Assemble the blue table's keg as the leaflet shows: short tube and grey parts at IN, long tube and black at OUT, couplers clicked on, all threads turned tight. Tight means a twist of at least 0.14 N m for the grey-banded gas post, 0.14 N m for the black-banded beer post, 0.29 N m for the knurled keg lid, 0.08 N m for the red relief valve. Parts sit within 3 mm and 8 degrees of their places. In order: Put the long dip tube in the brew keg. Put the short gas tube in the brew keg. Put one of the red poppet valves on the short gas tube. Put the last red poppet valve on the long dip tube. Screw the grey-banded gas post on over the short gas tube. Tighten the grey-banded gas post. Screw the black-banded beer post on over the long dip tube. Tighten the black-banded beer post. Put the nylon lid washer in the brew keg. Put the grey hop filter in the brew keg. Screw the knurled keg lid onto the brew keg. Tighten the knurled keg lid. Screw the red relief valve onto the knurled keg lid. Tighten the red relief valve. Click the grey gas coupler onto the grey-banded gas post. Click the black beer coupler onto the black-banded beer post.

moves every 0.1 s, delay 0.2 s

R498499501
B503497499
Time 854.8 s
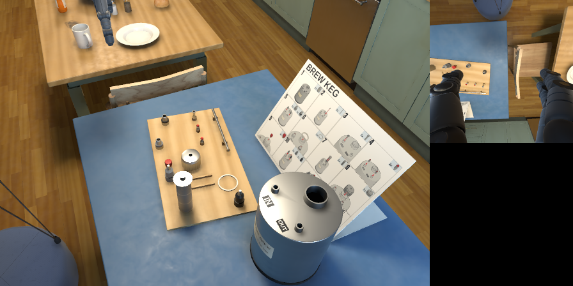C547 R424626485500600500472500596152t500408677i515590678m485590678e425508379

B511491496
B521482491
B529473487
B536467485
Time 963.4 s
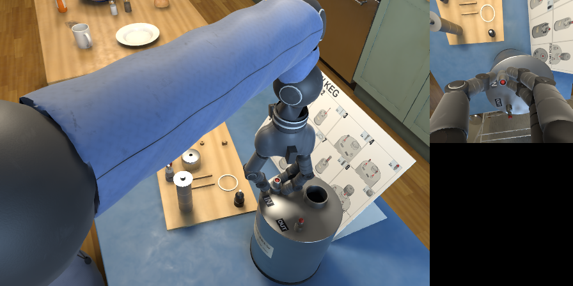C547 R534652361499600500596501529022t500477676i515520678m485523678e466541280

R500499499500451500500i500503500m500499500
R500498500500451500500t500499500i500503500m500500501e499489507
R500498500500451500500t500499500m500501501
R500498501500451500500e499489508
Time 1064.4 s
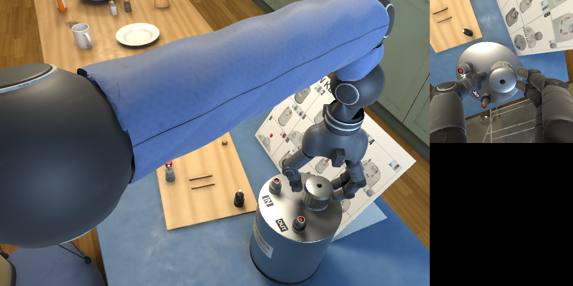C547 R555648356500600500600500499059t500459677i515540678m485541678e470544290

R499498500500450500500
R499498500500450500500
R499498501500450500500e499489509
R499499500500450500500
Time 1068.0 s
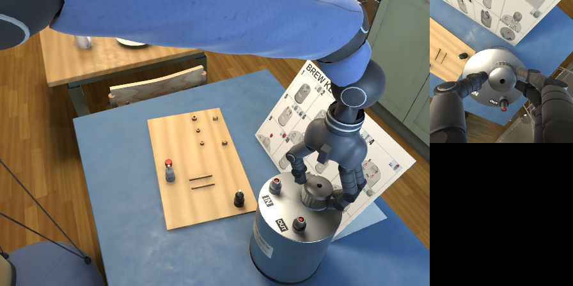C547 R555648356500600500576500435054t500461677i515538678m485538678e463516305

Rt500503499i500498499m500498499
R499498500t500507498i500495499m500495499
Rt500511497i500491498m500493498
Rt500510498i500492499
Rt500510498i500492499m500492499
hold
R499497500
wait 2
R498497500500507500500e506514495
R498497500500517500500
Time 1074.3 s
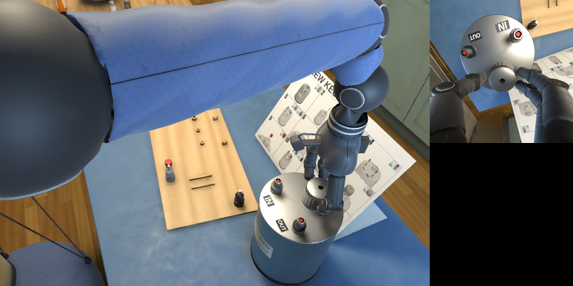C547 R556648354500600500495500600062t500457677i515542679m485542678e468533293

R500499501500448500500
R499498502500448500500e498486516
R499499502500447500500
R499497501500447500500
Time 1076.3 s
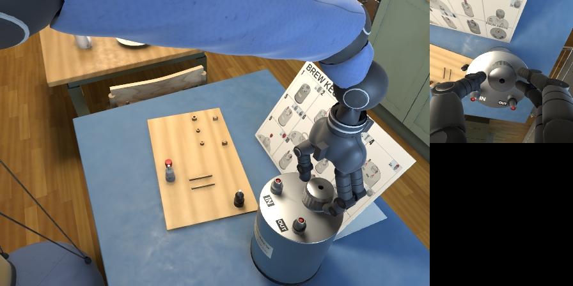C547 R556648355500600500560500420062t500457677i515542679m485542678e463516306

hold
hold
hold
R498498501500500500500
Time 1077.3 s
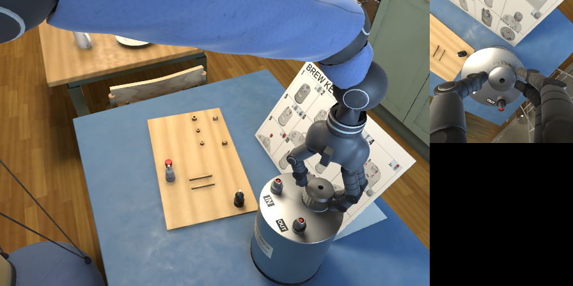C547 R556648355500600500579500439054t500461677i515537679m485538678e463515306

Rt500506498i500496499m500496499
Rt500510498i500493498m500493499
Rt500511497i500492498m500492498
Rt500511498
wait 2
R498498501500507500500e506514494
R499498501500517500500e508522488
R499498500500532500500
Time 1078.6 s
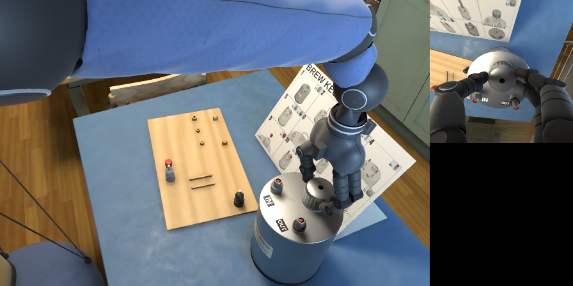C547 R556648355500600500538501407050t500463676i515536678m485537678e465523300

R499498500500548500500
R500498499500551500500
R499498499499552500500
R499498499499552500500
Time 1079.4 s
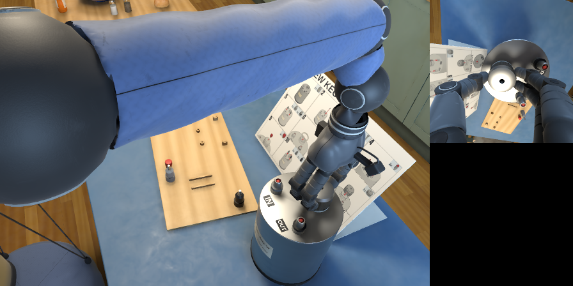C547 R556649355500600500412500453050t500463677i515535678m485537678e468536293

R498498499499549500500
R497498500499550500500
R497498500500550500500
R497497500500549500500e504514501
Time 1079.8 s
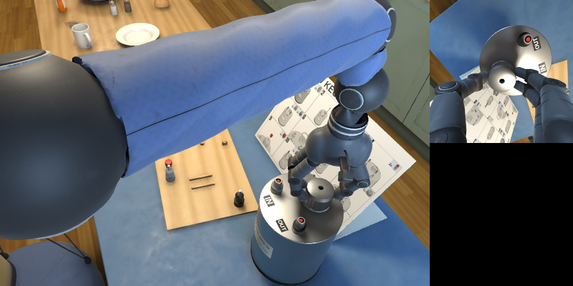C547 R557649355500600500403500525050t500463677i515535678m485537678e469542290

R497497500500549500500
R497498500500549500500e503510502
R497497500500549500500
R496497501500548501500
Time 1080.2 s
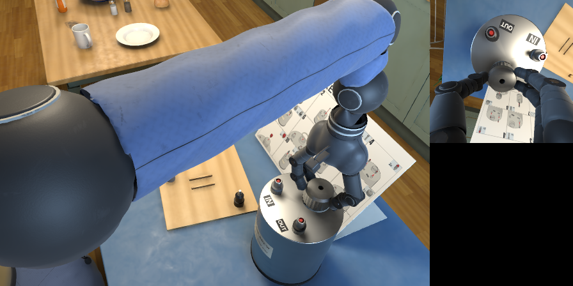C547 R556649354501600500446500584050t500464677i515535678m485537678e470547288

R497498501500547501500e503508505
R497497501500547500500e503503506
R497497502499547500500i500491499m500490499e502503506
R497497502500548500500e503502507
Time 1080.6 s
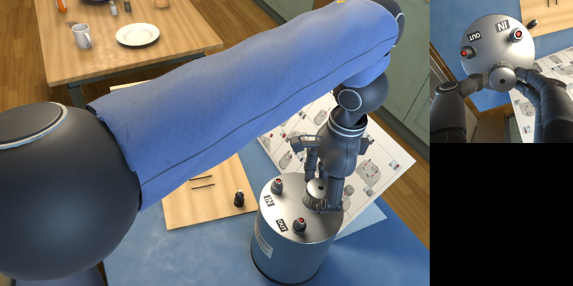C547 R556649354500600500522500597050t500464676i515536678m485538678e470550287

R498497502500548500500e502501506
R498498502500547500500e502503505
R498498502500547500500e502503505
R498498502499547500500e502502507
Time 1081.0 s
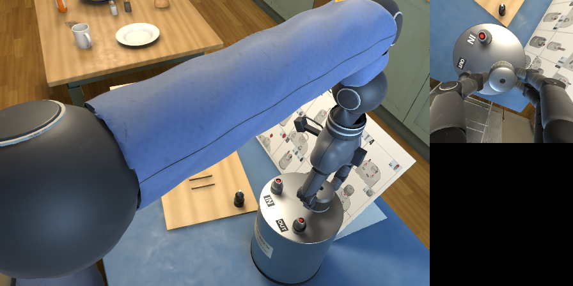C547 R556649355500600500575500566050t500464676i515536678m485537678e470550287

R498498502499547500500e502501507
R499498502500547500500e502503505
R499498501500545500500e502503505
R498498501500530500500
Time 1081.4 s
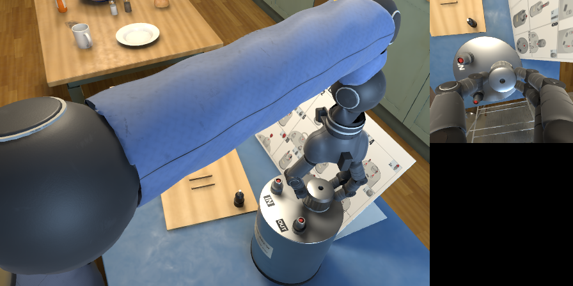C547 R556649355500600500600500493050t500464677i515535678m485537678e470550288

R498498501500512500500
hold
hold
R498498501500498501500t500507498i500494498m500493498e502499508
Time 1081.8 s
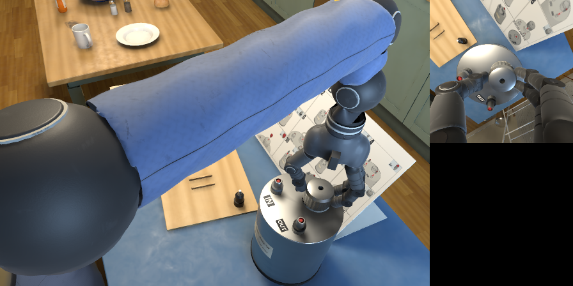C547 R556649355500600500594500466050t500464677i515535678m485537678e471550288

R499498500500496501500t500503499i500497499m500497499e501495508
R498498500500491500500t500499500i500501500m500501500e500492506
R498498500500483500500t500499500i500502500m500502500
R498497500500469500500t500497500i500503500m500504500
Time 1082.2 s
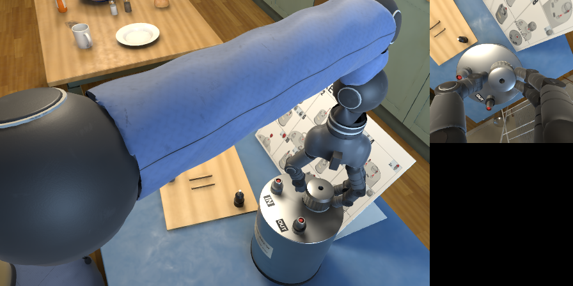C547 R556649355500600500596500473052t500462677i515536678m485537678e470547289

R498498500500457500500t500496500i500504500m500504500
R498499500500452500500t500495500i500505500
R498499500500451500500t500497500
R499498500500451500500i500502500e499490507
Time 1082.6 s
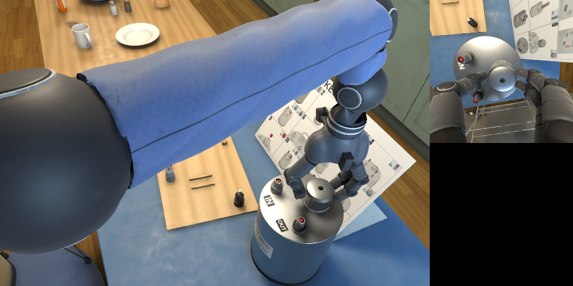C547 R556649355500600500598500520059t500459677i515540678m485541678e470545289

R499498500500451500500
R498498500500450500500i500499500
R499498501500449500500e499491508
R500498501500449500500
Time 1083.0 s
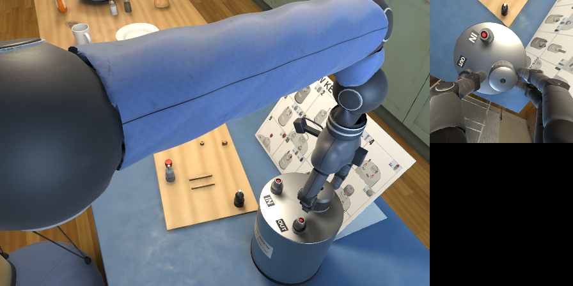C547 R556649354500600500559500581062t500457677i515542678m485542678e469540291

R499498501500449500500e499488511
R499498500500448500500
R499498500500448500500e498487511
R499498501500448500500
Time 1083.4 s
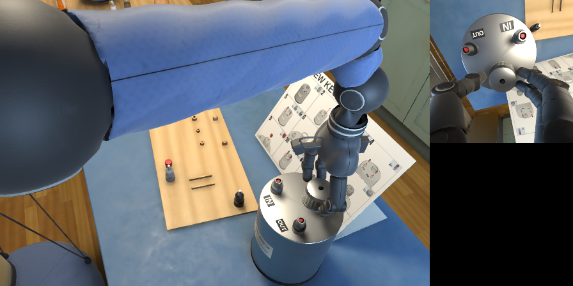C547 R556649354500600500477500597062t500457677i515542678m485542678e467532294

R499498501500449500500
R500498501501449499500e498487513
R499498502501448500500
R499498502500448500500
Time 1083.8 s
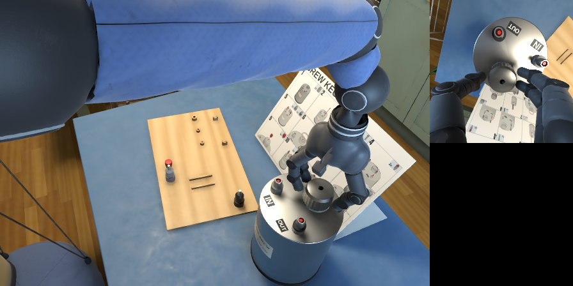C547 R556649354500600500421500561062t500457677i515542678m485542678e466527297

R499499502500449499500
R499498501500464499500
hold
R498499501500497500500
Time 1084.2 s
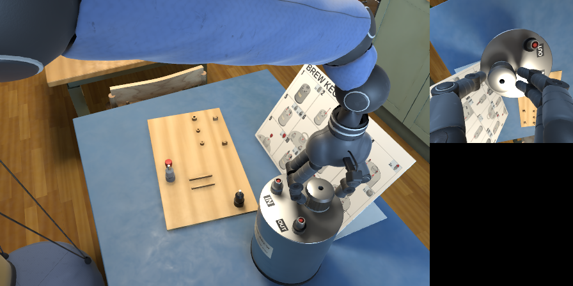C547 R557649354500600500401500487062t500457677i515542678m485542678e464519303

hold
hold
hold
hold
hold
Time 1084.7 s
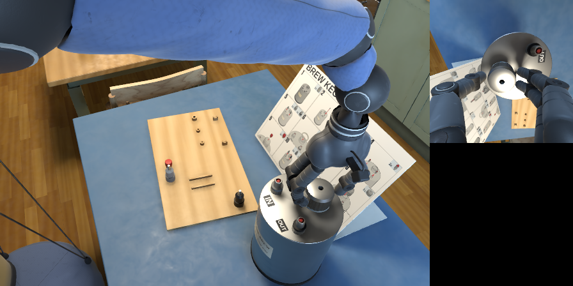C547 R557649354500600500401500485062t500457677i515542678m485542678e464519303

R498498501
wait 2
R499499502t500505500i500495500m500495500
R499499503
Rt500505500i500494500m500495500
Rt500505500i500494500m500495500
Rt500505500i500499500m500495500
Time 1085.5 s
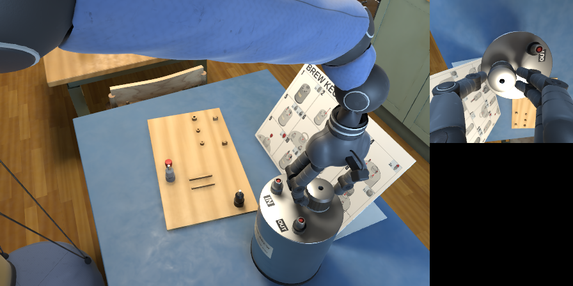C547 R557649355500600500401500485056t500460677i515539678m485539678e464519304

Rt500500499m500495500
Rt500504499i500496499m500498499
Rt500507498i500492498m500495499
R499499501500502500500t500514497i500488497m500491498
R499501501500508500500t500525492i500480494m500482495
R498503501500515500500t500537486i500470491m500471491
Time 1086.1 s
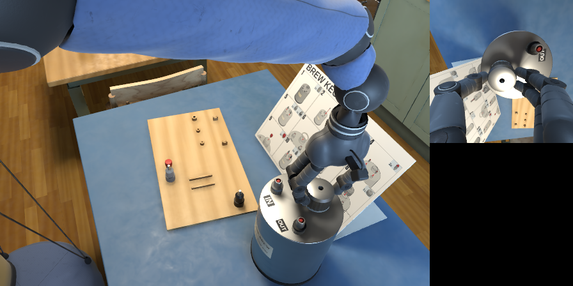C547 R557649355500600500401500485051t500463676i515537678m485536678e464519304

R498505501500523500500t500537485i500469491m500471491
R498506500500530500500t500538485i500469491m500471491
R498506500500533500500
R498507501500533500500
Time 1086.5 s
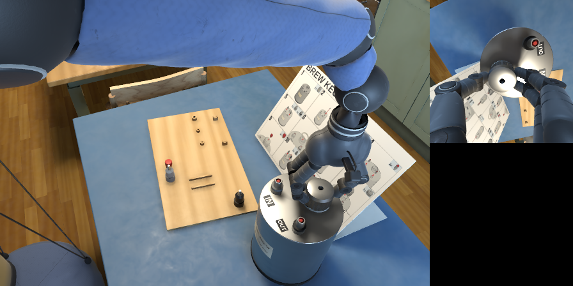C547 R557649355500600500401500511047t500465676i515535677m485534677e465523301

R498507501499533500500
R498507501499533500500
R497507501500534500500
R497507501500534500500
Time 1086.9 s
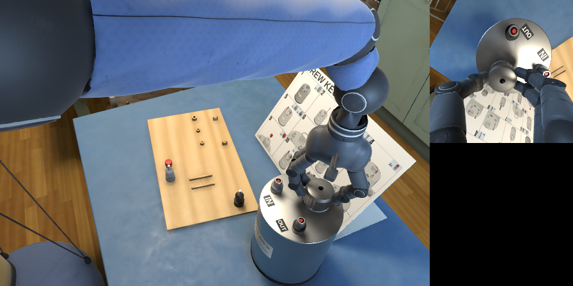C547 R557650355500600500414500551047t500465676i515535677m485534677e467527298

R497508501500533500500
R497507501500533500500
R497507501499533500500
R497507502499533501500
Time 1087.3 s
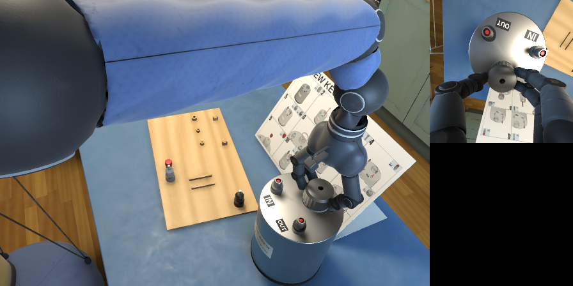C547 R557650355500600500449500586047t500465676i515535677m485534677e468533295

R497507502500534500500
R497507502500529500500
R497507501500521500500
R498507502500516501500
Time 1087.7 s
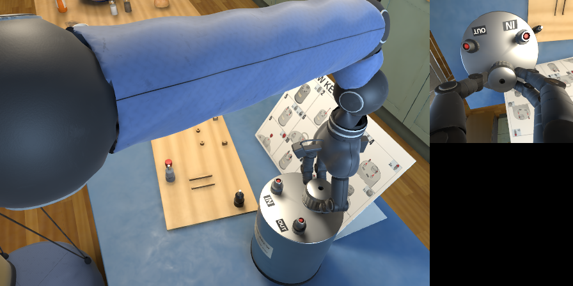C547 R556650354500600500496500600047t500465676i515535677m485534677e469538292

R498507502499514500500
R498507502499513500500
R498507502500513500500
R498507502500514500500
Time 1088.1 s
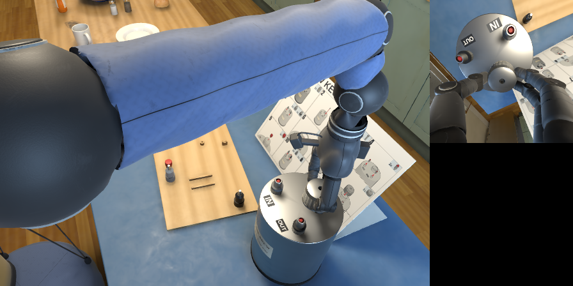C547 R556650354500600500525500597047t500465676i515535677m485534677e469541291

R498507502500514500500
R498508502500513500500
R498507502499513500500
R498507502499514501500
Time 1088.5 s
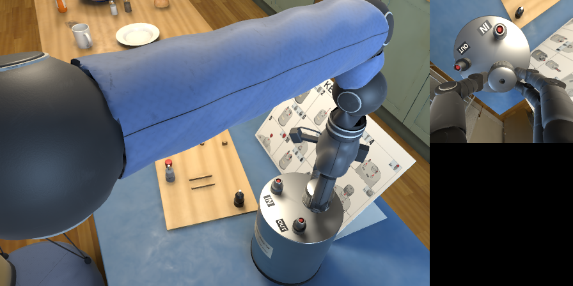C547 R556650354500600500543499590047t500465676i515535677m485534677e470543290

R498507503500514501500
R498507502500513500500
R498507502500513500500
R498507502500514500500
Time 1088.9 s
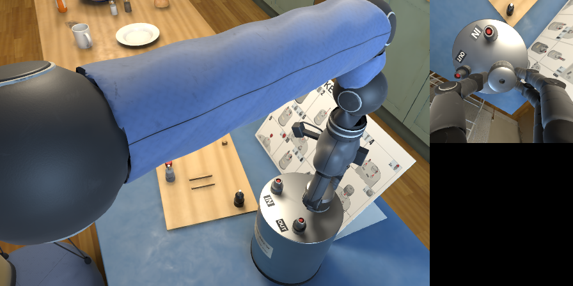C547 R556650354500600500560500580047t500465676i515535677m485534677e470545290

R498507502500514500500
R498507502499514500500
R498507503499514500500
R498507503500513500500
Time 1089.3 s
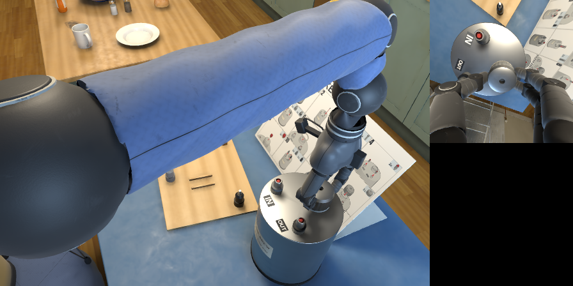C547 R556650354500600500575500566047t500465676i515535677m485534677e470547289

R498507502500513500500
R498507502500514501500
R498507502500514501500
R498507503500514500500
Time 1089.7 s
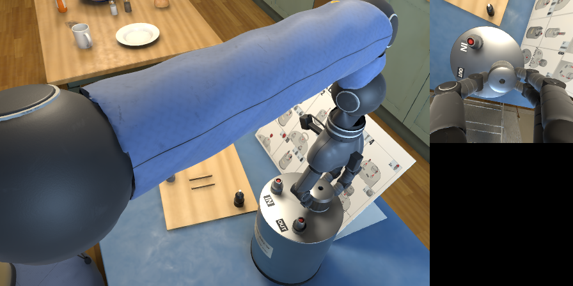C547 R556650355500600500586500550047t500465676i515535677m485534677e471548289

R498507502500514500500
R498507502500514500500
R499507503499514500500
R499507503499512500500
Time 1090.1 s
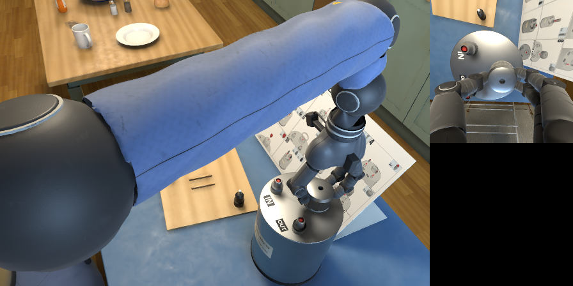C547 R556650355500600501595500532047t500465676i515535677m485534677e471550288

R499499501500500500500
hold
hold
hold
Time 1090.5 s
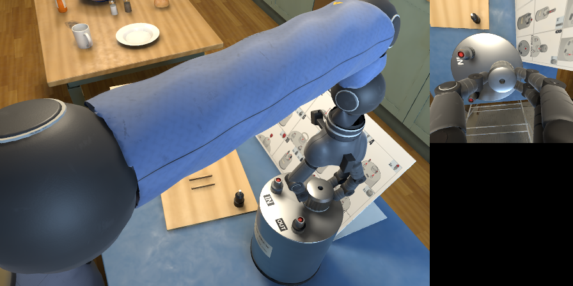C547 R556650355500600500596500526047t500465676i515535678m485534677e471550288

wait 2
R499501501
R499504501
R499505501
R499506501
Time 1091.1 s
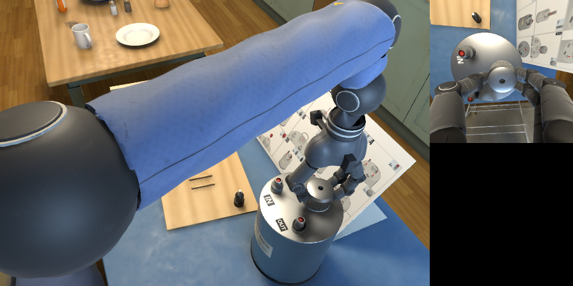C547 R556650355500600500597500526047t500465676i515535678m485534677e471551288

R499507501
hold
R499507501500501500500
R499507501499502500500
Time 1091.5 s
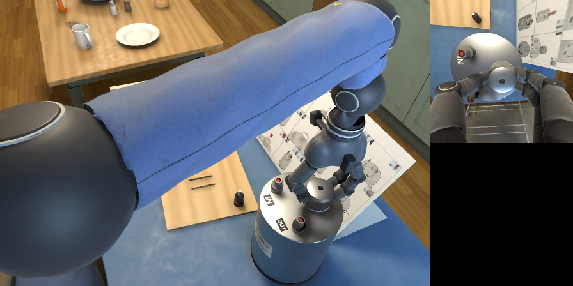C547 R556650355501600500597499526047t500465676i515535678m485534677e471551288

R499508501499503500500
R499508501500504500500
R499507500500504500500
hold
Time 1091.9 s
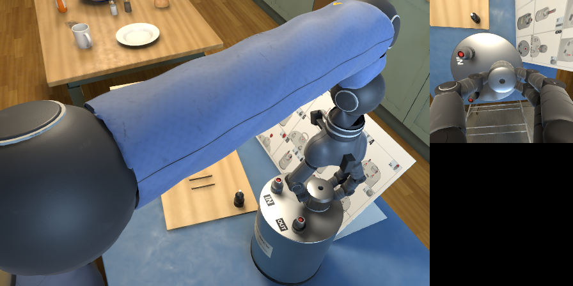C547 R556650355501600500597499523047t500465676i515535678m485534677e471551288

R499507501
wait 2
R499504501500501500500t500527491i500478494m500479495
R499500501500500500500t500508498i500493499m500494499e500495503
R499493501t500499500i500501500m500501500e498485505
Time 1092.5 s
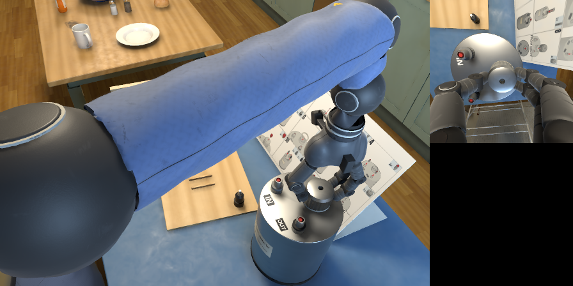C547 R556650355501600500598499522047t500465676i515535678m485534677e471551288

R498485501t500498500i500502500m500502500e497479506
R497475501t500498500i500504500m500504500e496475507
R494469503500500499500t500497500i500504500m500505500e495471508
R485476509500497500500t500492500i500508500m500509500e493470508
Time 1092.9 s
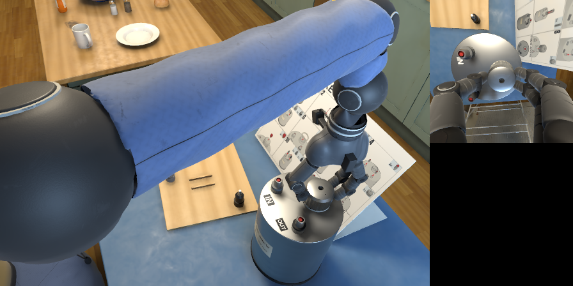C547 R556648355500600500597500523052t500461676i515536678m485536678e470545289

R477484516500494500500i500507500e493471508
R472494520499488500500e495481505
R470501522499483500500e497492501
R470506521500482500500e499499499
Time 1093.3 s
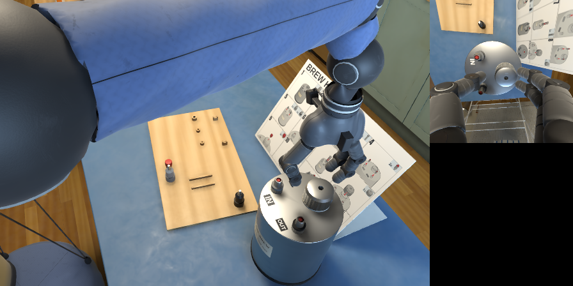C547 R551638358501600501596499527065t500455676i515543678m485543678e466531290

R471507520501482501500
R471508520500481501500t500499501
R472509520500481500500
R472510520500481500500
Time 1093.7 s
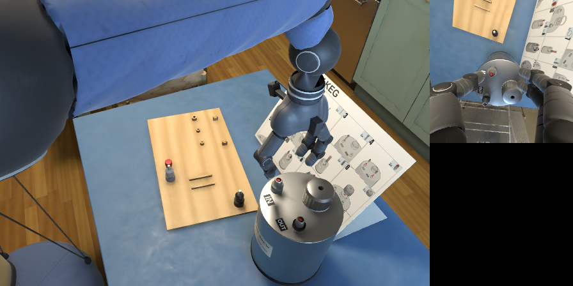C547 R539640367501600500586499551069t500454676i515545678m485545678e464528289

R472511519500481501500e502500505
R473511520500481501500e502500507
R474511520500481500500e503502507
R473512519500482500500e504508504
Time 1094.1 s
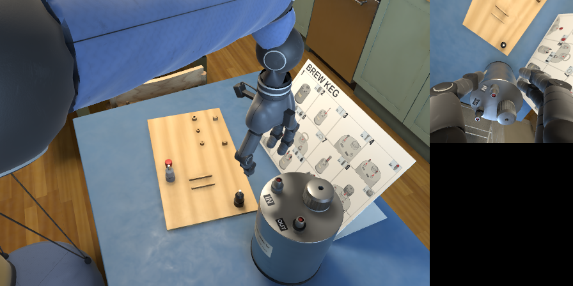C547 R527645375501600500568499573070t500453677i515545678m485545678e464527290

R473512518500482501500e505511503
R473514518500481501500
R474513519500481500500
R474513520501481500500
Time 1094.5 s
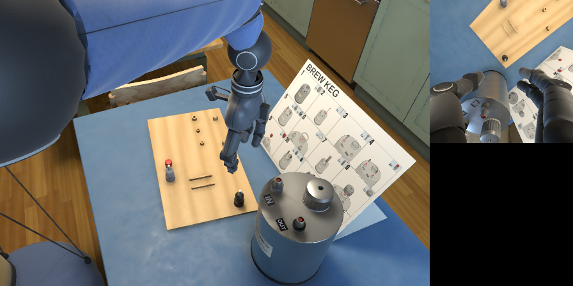C547 R516651383501600500545500589070t500453677i515545678m485545678e466528293

R474514519501481500500
R474514518500482501500e504503512
R474515518500482501500
R475515518500481500500
